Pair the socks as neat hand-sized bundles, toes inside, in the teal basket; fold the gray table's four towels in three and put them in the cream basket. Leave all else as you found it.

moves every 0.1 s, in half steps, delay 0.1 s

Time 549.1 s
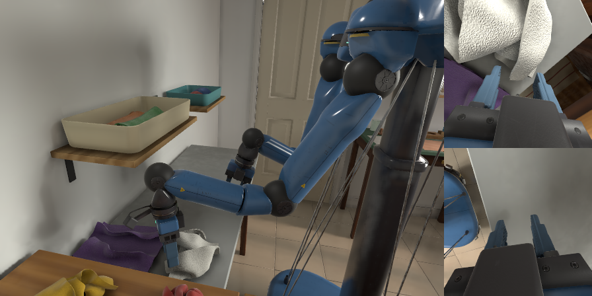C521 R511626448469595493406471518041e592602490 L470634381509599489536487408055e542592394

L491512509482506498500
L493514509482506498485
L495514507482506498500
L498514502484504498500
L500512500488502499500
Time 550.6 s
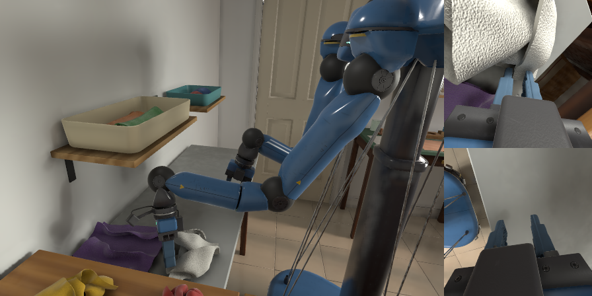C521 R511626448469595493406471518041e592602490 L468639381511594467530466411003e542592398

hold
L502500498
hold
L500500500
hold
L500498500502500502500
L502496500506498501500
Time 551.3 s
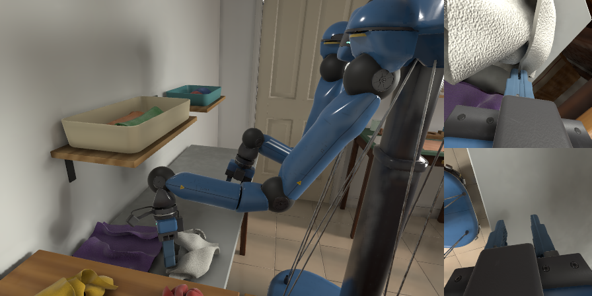C521 R511626448469595493406471518041e592602490 L468639381510594469530467411002e542593398

L502492498512496503500
L503486496519494504500
L505484495521494504500
L505482493523494503500
L505482493523492503500
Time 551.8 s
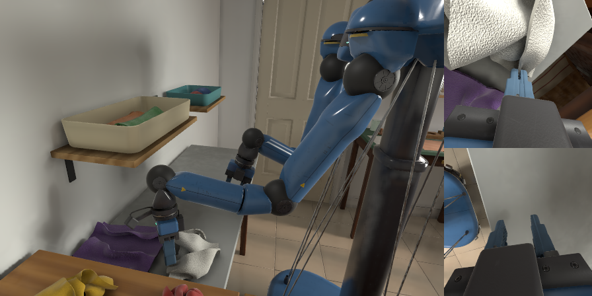C521 R511626448469595493406471518041e592602490 L469636380509598485535483408002e543593394

L505482493519488506500
L507482491515484508500
L509484491511482511500
L511484491510480513500
L507488493507486509500
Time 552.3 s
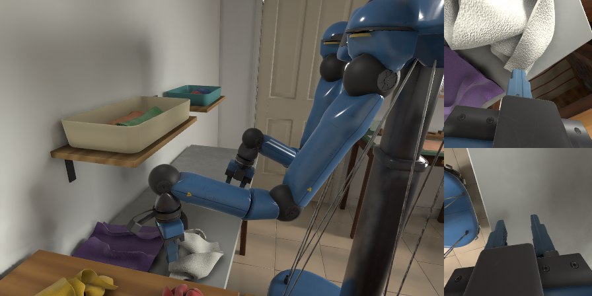C521 R511626448469595493406471518041e592602490 L472631377501600499550499413000e547595390

hold
L500500498
R500500500
L500500500
L500500502500502500510
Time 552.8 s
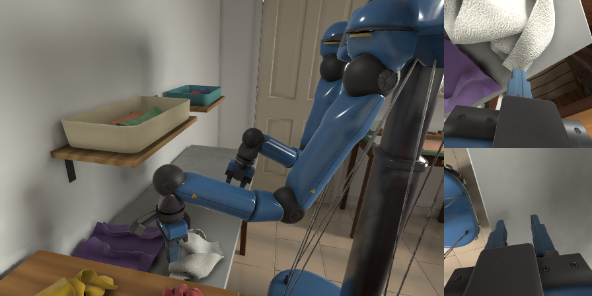C521 R511626448469595493406471518041e592602490 L472631377499600501551501414000e547595390

L500500504496504497509
L500504504491508493516
L499508508489512491500
L499510510487512492525
L499510512487514490500
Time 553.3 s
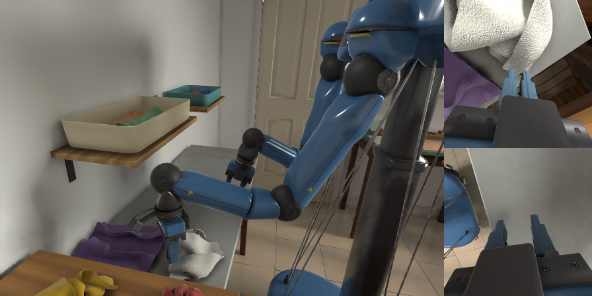C521 R511626448469595493406471518041e592602491 L472632378505600492544491411010e545594392

L499508512485514490518
L497506512483512492500
L497506512481510492504
L496506515477510495500
L494504517475510495503
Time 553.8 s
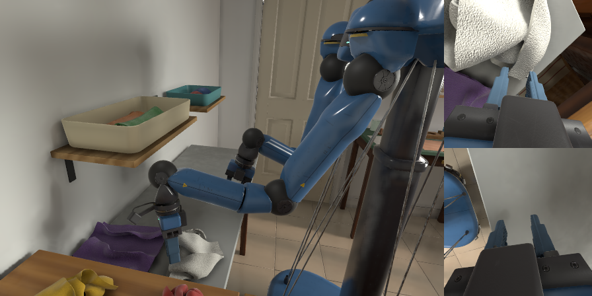C521 R511626448469595493406471518041e592602490 L471634382511596474532472410031e543593397

L494504517477510495500
L496504517477510495503
L496502515477510495500
L495502513479510496500
L495502511481508496500
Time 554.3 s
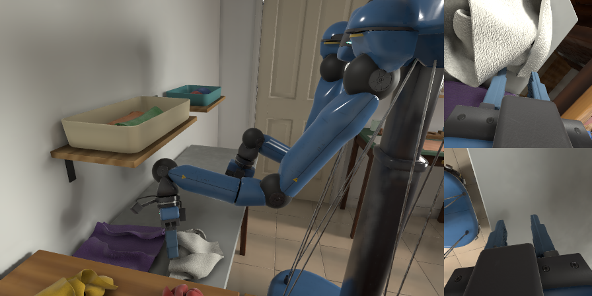C521 R511626448469595493406471518041e592602490 L469636387512587451521450416037e541592403

L497502508481504496500
L497502506481504496500
L499502506481504496503
L499500506485502496500
L498498502492502497500
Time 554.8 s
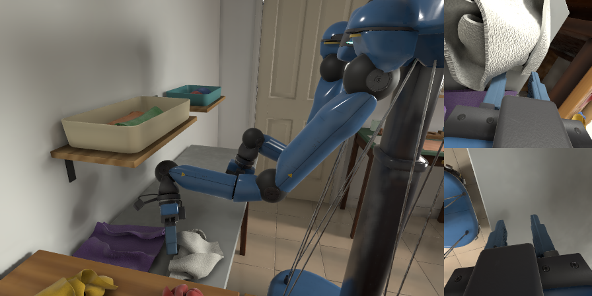C521 R511626448469595493406471518041e592602490 L468636388514578438517437424037e539590407

hold
L500500500
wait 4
L501504494500500500496
L501508488500502500492
L500512482
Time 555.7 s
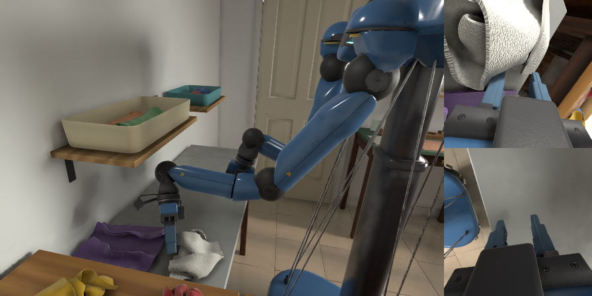C521 R511626448469595493406471518041e592602491 L468637387513577437515436425040e539590407

L499514478500502500490
L501512476
L503508475
L503504477
L504502481
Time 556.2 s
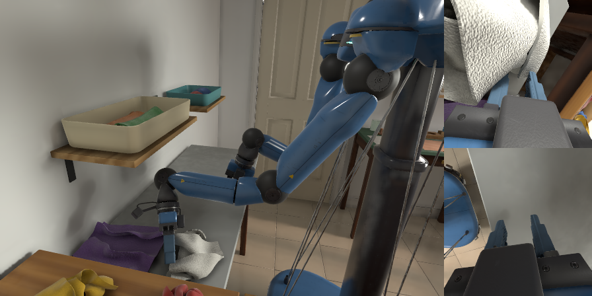C521 R511626448469595493406471518041e592602491 L469640381513577437515436425030e540591404

L503500492500500500497
L502500498500500500497
L500500500
hold
L500500500500500500473
hold
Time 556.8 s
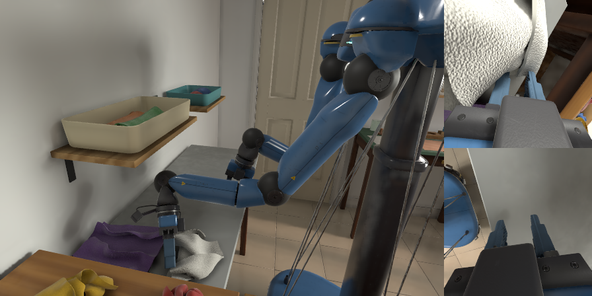C521 R511626448469595493406471518041e592602491 L469640379513577437515436425013e540591404

L502498498
hold
L500500498
hold
hold
L502496500504498503500
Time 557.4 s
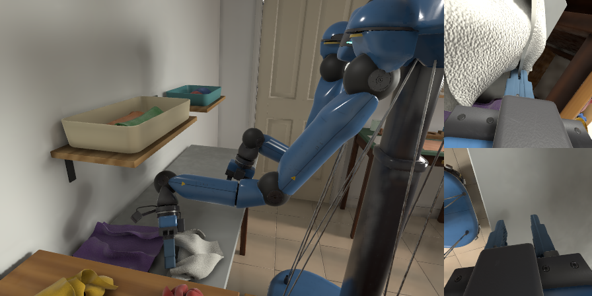C521 R511626448469595493406471518041e592602491 L469640379513577437515436425002e540591404

L502494500513496505500
L504490498517494504500
L503486496519492504500
L506486497523490505500
L505486495523490505500
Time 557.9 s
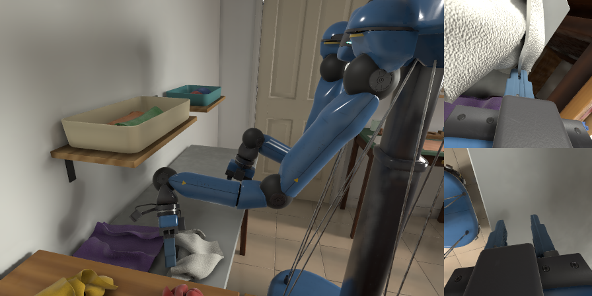C521 R511626448469595493406471518041e592602491 L470637378513586451523450417002e542593400

L503486496523490505500
L503488496521490508500
L505490495521488510500
L506492497521488510500
L503492496523488509500
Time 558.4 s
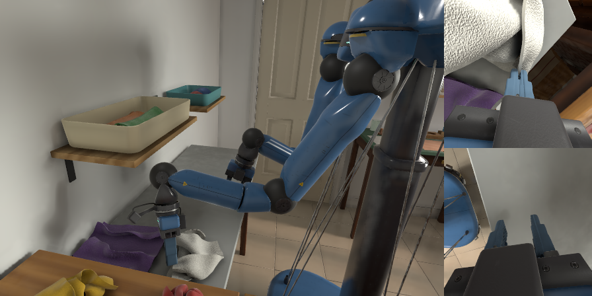C521 R511626448469595493406471518041e592602491 L471634377510595469533468411002e544594396

L505492495523488509500
L505492495523488509500
L505492495523488509500
L507492495521488510500
L507492495519486510500
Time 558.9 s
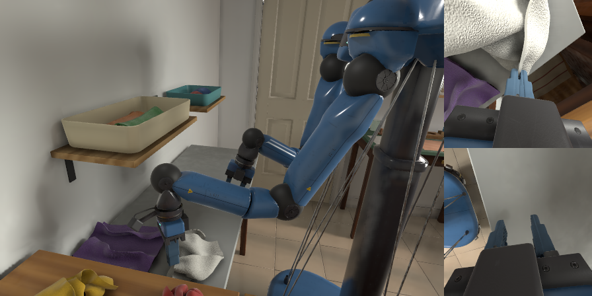C521 R511626448469595493406471518041e592602491 L473632376503600493546493412002e547595391

L507490495518482512500
L509490495512480513500
L511490495510478513500
L511488493510478513500
L511488493510478513500
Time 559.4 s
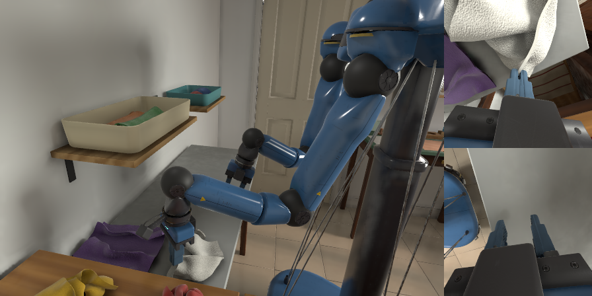C521 R511626448469595493406471518041e592602491 L475629374491599505562509422002e554598389

L513490492510478513500
L511490493509480511500
L511490495509480507500
L511490495511476505500
L513492494511476505500
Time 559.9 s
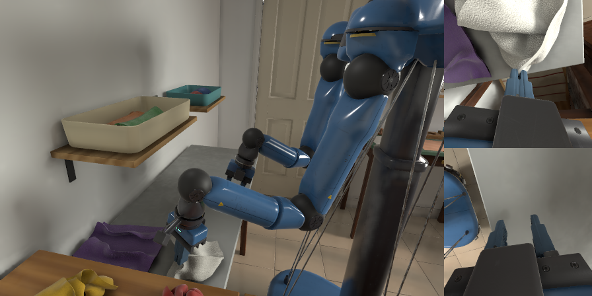C521 R512626448469595493406471518041e592602491 L478627373481598510574521436002e560600388

L511492493510476503500
L511492495512476503500
L511492495510478503500
L510494497508482501500
L506494497506486501500
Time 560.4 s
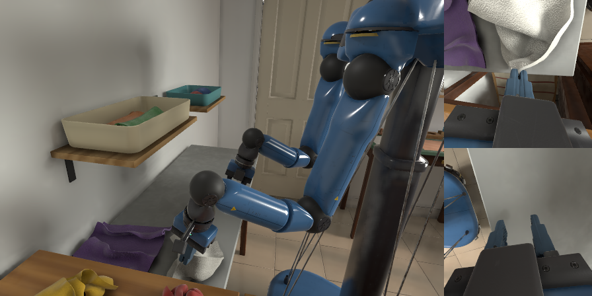C521 R511626448469595493406471518041e592602491 L481625371475596515585529456002e564601388

L504496498504490502500
hold
hold
hold
R497500492500498500500
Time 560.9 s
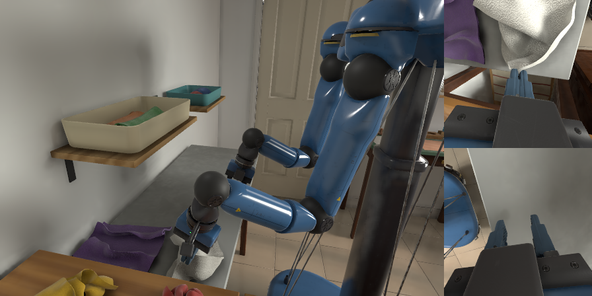C521 R511626448469595493406471518041e592602491 L482624371474595516587530462002e565601388

R496502482500496498500
R494504468502494496500
R493506457502492496500
R488506447502492496500
R487508441501492494500
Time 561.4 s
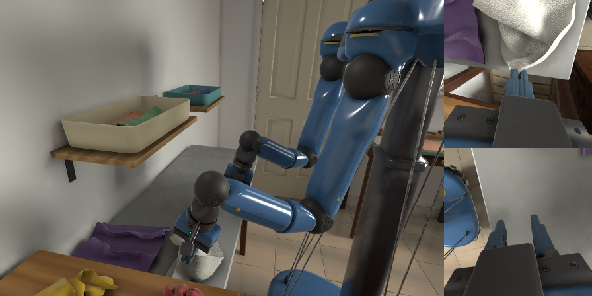C521 R509628437473596493404474511041e587600485 L482624371474595516587530462002e565601388

R487508439501490494500
R487510439501488494500
R487510445501488494500
R488512451501488494500
R488516453501486494500
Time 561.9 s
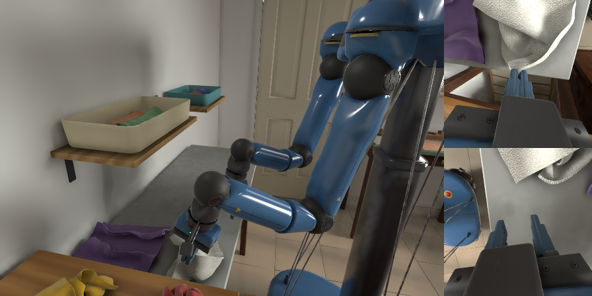C521 R505631422481598492402481500041e578594476 L482624371474595516587530462002e565601388

R487520455503484494500
R485524458505482491500
R485528458505480491500
R485528461503480492500
R486526465503482494500
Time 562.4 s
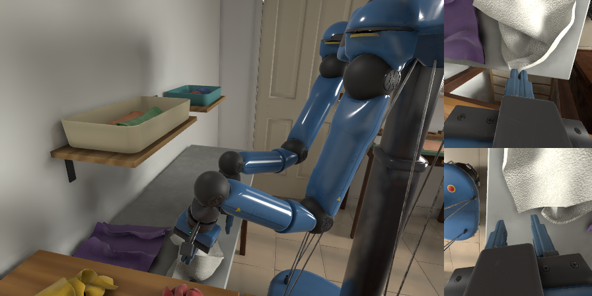C521 R501638411489599494402488483041e569586466 L482624370474595516587530462002e565601388

R489518475503488496500
R494510487502492496500
R499506494
hold
hold
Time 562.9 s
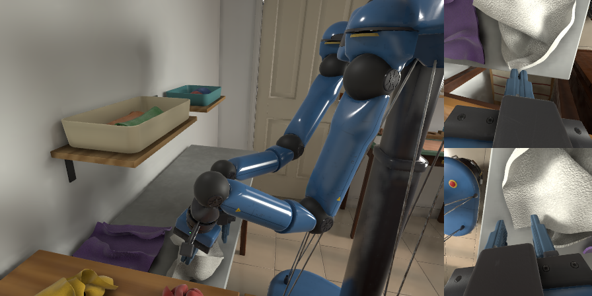C521 R500641407493600494403492476041e565581462 L482624371474595516587530462002e565601388

R500498500
R500500500
R498508498500500498500
R498516498502500496500
R498518498502500496500
R500518498
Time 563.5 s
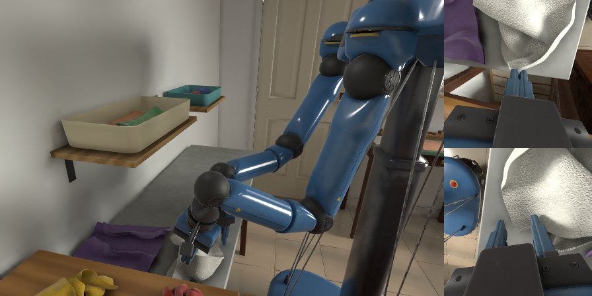C521 R499644407495600495403494476041e563579461 L482624371474595516587530462002e565601388

R500512500500500498500
hold
hold
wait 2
R498502500502500500491
R496502498502500498480
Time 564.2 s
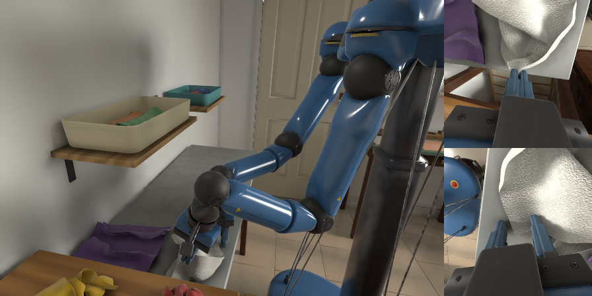C521 R499646407496600495403495476041e562578461 L482624371474595516587530462002e565601388

R494502499
R490502499500500498470
R490504499
R492504499500500498492
R494504501502500498495
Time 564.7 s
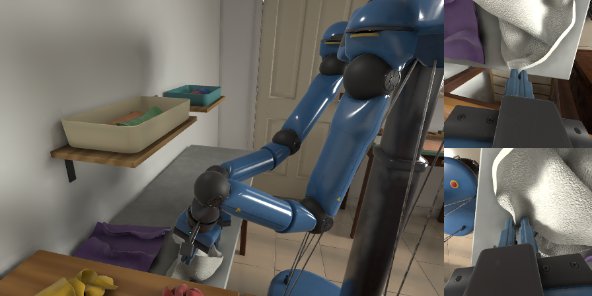C521 R496645406497600495403496476008e559575459 L482624371474595516587530462002e565601388

R496504500
hold
hold
hold
R500498504498502504490 L500498500502498500500
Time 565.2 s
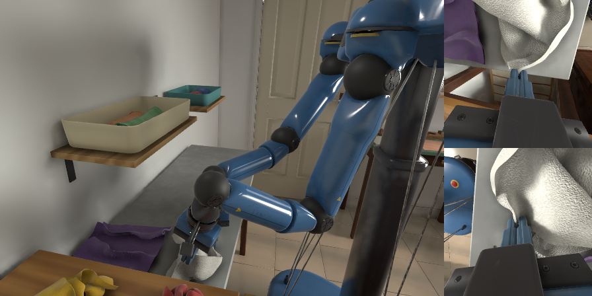C521 R496645406497600496403496476004e558573458 L482624371474595516587530462002e565601388

R501490506497506508500 L502498500502496500500
R503476510495510511500 L504496500502496502500
R508466515495512513500 L506492499502494502500
R508464517498512514500 L506492499502494502500
R506462517497512512500 L506492499502494502500
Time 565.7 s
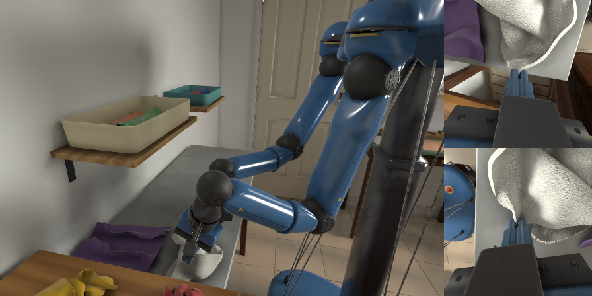C521 R497637409485599493402485486004e566583464 L483623370472595517589532467002e566602388

R504462516497514512500 L506492499502494502500
R502464518497518512500 L504492500502494502500
R504464520497520510500 L504492500504494502500
R505462522497520510500 L506492499504492502500
R505460522499520512500 L506490501502492502500
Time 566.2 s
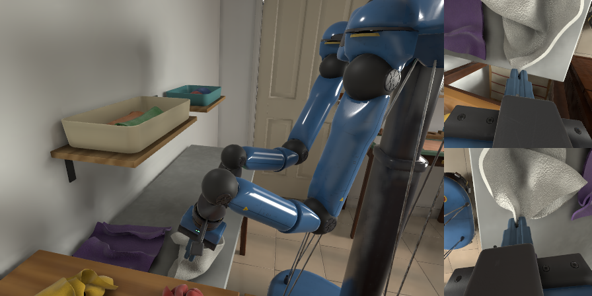C521 R498627415474596494404474503004e572589469 L485621370469594518590534473002e567602388

R505462522499520512500 L506490501502492502500
R502466518499518510500 L506492501504492502500
R502472516499514508500 L506494501
R501480512499510506500 L504496500502496500500
R501486508498508504500 L502498500
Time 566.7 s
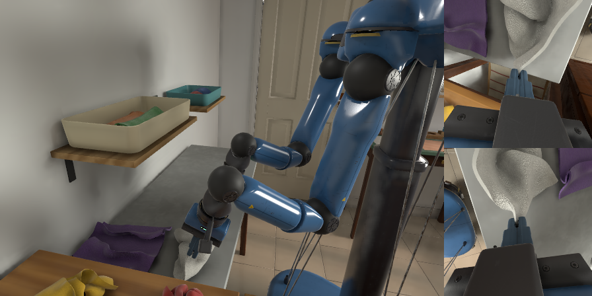C521 R499620419466594497407467515004e576591470 L486619370468593518591536479002e569602389

hold
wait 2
L500498500
hold
R500498500
R500492500e500492500 L500492500e502492502
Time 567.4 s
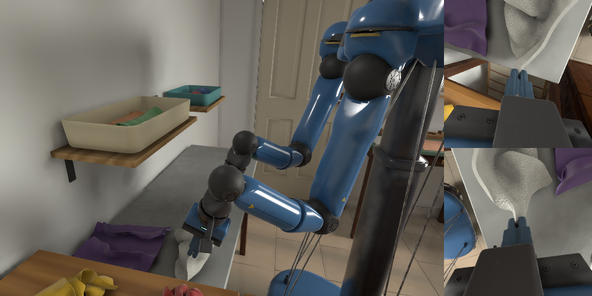C521 R499619419465594497408466517004e576591471 L486619370468593518591536479002e569602388

R500480500e500480500 L500480500e502480502
R500468500e500468500 L500468500e502468502
R502458500e500462500 L502458500e502462500
R502450500e498458498 L502450500e498458498
R500448500e498458498 L500448500e498458498
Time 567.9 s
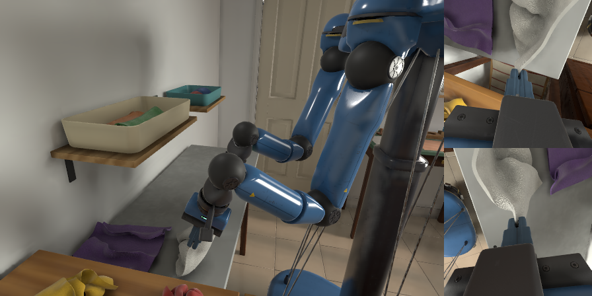C521 R499609419465594497407466517004e575583470 L486609370468593518591536479002e568594388

R498454500e500458500 L500456500e500460500
R500460500e500460500 L500460500e502460502
R500460500e500460500 L500460500e502460502
R500458500e500460500 L500458500e500460500
R500458500e500460500 L500458500e500460500
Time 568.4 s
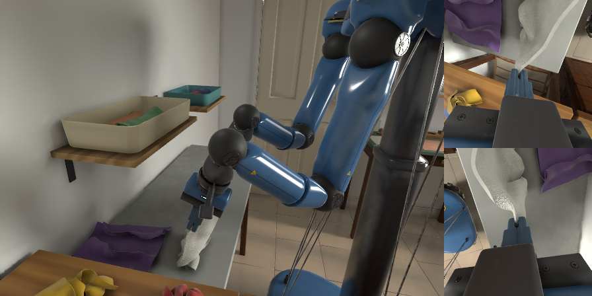C521 R499596419465594497407466517004e575571470 L486596370468593518591536479002e568582388

R500458500e500460500 L500458502e502460500
R500458500e500460500 L500458502e502460502
R500460502e502460500 L500460500e502460502
R500460502e502460500 L500460500e502460500
R500460500e500460500 L502460500e502460500
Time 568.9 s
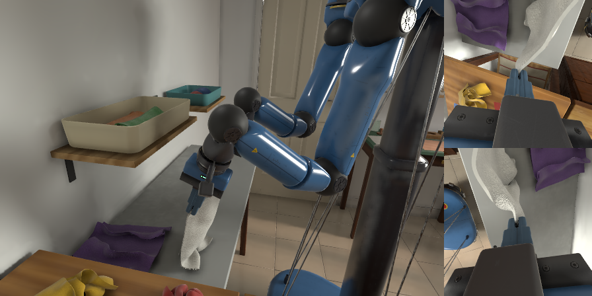C521 R499586419465594497408466517004e575560470 L486586370468593518591536479002e568571388

R502460500e500460500 L502460500e502460500
R502460500e502460500 L500460500e502460502
R500464500e502460500 L500464500e504460502
R500472500e502462502 L500472500e506462503
R500484500e502476502 L500484500e506476503
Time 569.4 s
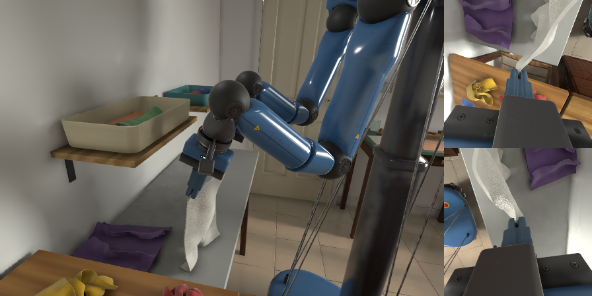C521 R499576419465594497408466517004e576549470 L486576370468593518591536479002e569560388

hold
hold
hold
hold
hold
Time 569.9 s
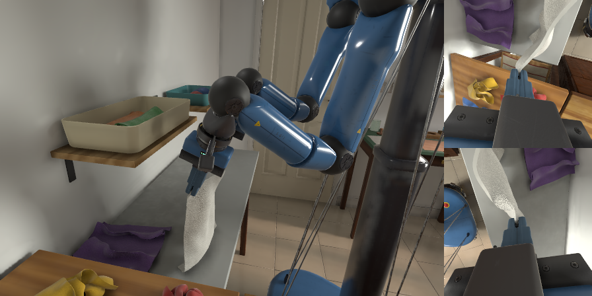C521 R499575419465594497407466517004e576548471 L486575370468593518591536479002e569559389

hold
hold
hold
hold
hold
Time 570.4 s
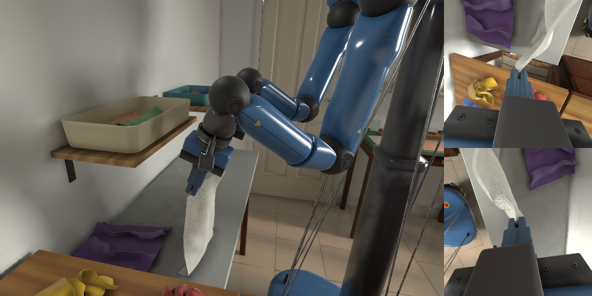C521 R499575419465594497408466517004e576548471 L486575370468593518591536479002e569559389

hold
hold
hold
hold
hold
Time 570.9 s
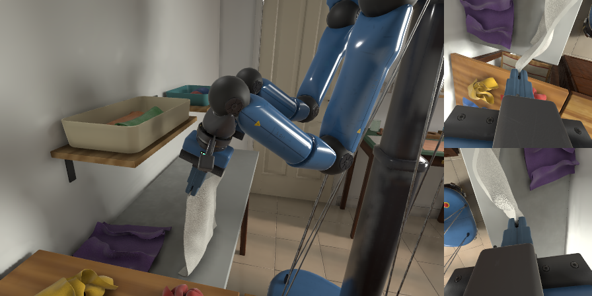C521 R499575419465594497408466517004e576548471 L486575370468593518591536479002e569559389

hold
hold
hold
R505498507 L505498505
R508496515500502502500 L508496513
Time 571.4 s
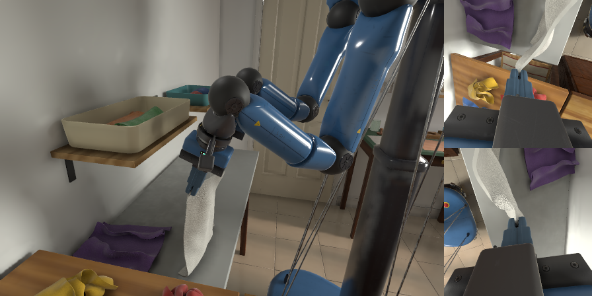C521 R499575420465594497408466517004e576548471 L486575371468593518591536479002e569559389

R513496527498502502500 L515496524
R518496536498502502500 L520496534502500502500
R524496545498502502500 L525496541
R526494551 L530494547
R529494555500502502500 L532494550
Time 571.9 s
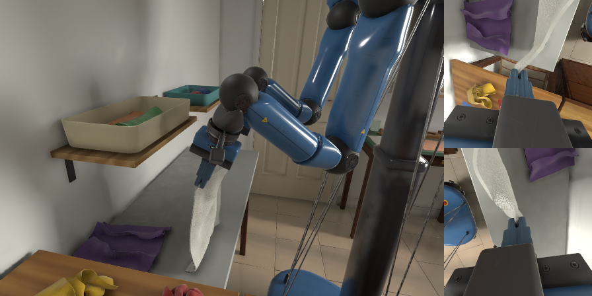C521 R505574432463593496408465519004e582553478 L493574382467593519591536479002e576560393

R531496557500504504500 L532496550502500502500
R531498557498504504500 L532498550
R529498555 L532498548
R528498549 L530498547502500500500
R530500547 L530498545
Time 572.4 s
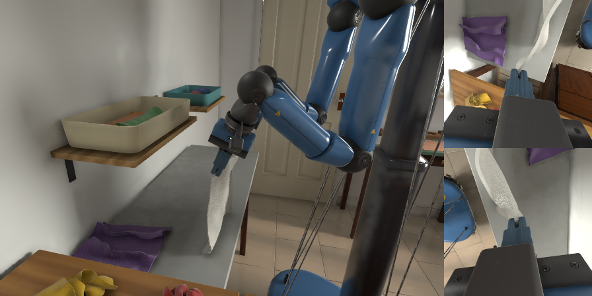C521 R513573445461592496409463521004e592558488 L501573394467592520591537480002e587561397

R532502547500502498500 L531500543502500498500
R532502547 L533502542
R532502547498500498500 L536502544502500498500
R536502546 L536502546502500498500
R536502548500500498500 L536504546
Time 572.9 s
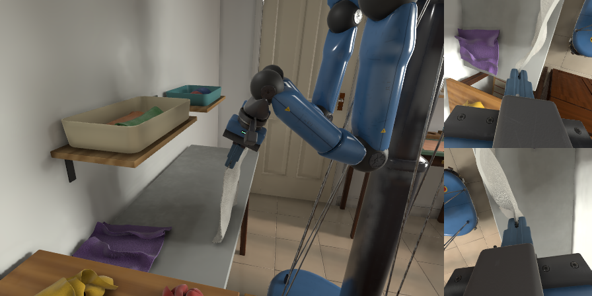C521 R522574458463593495409464521004e603560497 L510574406468593520591536480002e597560397

R536504546 L536504544502500498500
R534504544500500498500 L535504542502500496500
R532504545498500496500 L533504542
R531504543 L531504543500500496500
R531506543500502496500 L529504541500502496500
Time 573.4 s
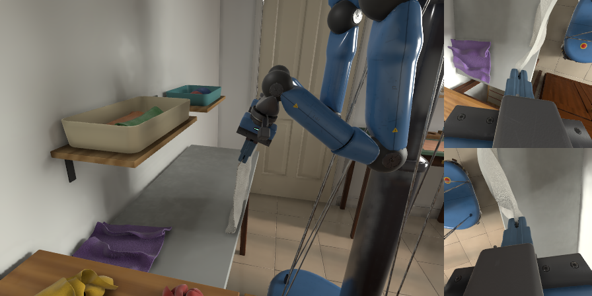C521 R532575472465594493408467521004e615561503 L520575420471594520592533479002e605559393

R532508545500502496500 L531506543501502494500
R532508547499500494500 L534510546501500494500
R532508547499500494500 L534510546499500494500
R532510545499502494500 L532510545499500494500
R529510541499502494500 L529510541499500492500
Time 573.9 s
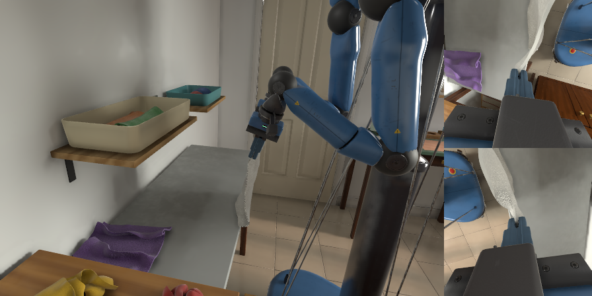C521 R541578484470595492406472522004e626560506 L529578432476595519594528479002e606558387

R524510535499500494500 L524508535
R519508526499500494500 L517506526500500496500
R512504517 L512504515500500496500
R505502507 L505502507
hold
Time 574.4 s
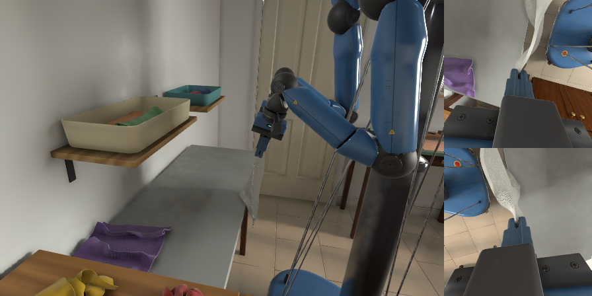C521 R545579490473596492406475522004e631559505 L533579437479596519594525479002e604559385

hold
hold
hold
hold
hold
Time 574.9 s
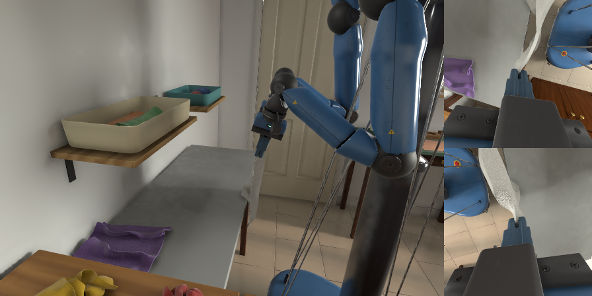C521 R545579490473596492406475522004e631559505 L533579437479596519594525478002e604559385

hold
hold
hold
hold
hold
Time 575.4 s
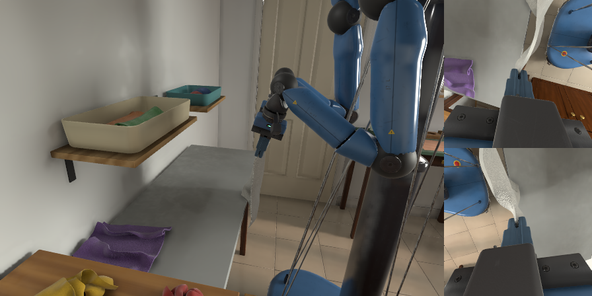C521 R545579490473596492406475522004e631559505 L533579437479596519594525478002e604559385

hold
hold
hold
hold
hold
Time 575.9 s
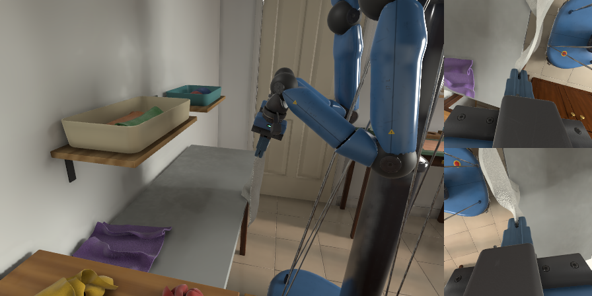C521 R545579490473596492406475522004e631559505 L533579437479596519594525478002e604559385

hold
hold
hold
hold
hold
hold
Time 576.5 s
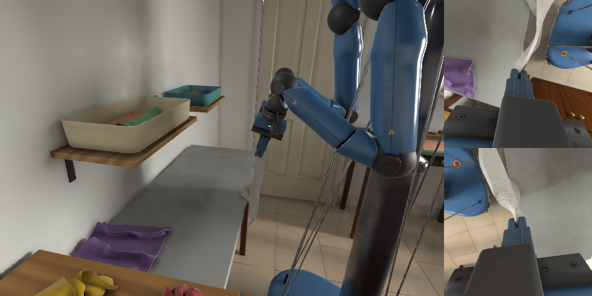C521 R545579490473596492406475522004e631559505 L533579437479596519594525478002e604559385

R492498503500500502500 L492498501500498502500
R481496506501500506500 L480496504503498506500
R469496510501500510500 L469496508503500510500
R459496511503502512500 L459494509503500512500
R451494512503502512500 L451494510504500514500
R449494512501500512500 L449496510502500514500
